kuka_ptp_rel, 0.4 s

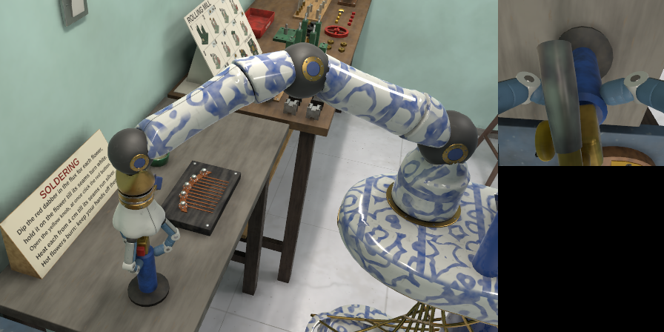R joints -16 61 36 59 -33 70 -107, 571 327 101, -1 0 -100, -91 41 1, 32, tips 0 -23 132, 22 13 132, -21 11 132. Torso joints 541. Base. Camera 239 884 821, 19 -77 -61, -96 -29 6

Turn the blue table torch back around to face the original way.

PTP_REL {A1 -0.03, A2 0.14, A3 -0.05, A4 -0.03, A5 -0.03, A6 -0.11, A7 0.01}
GRIP(33.9)
SET_thumb({thumb_x 0.0, thumb_y -13.0, thumb_z 6.4})
SET_index({index_x 19.5, index_y 8.7, index_z 12.3})
SET_middle({middle_x -19.8, middle_y 7.6, middle_z 11.2})
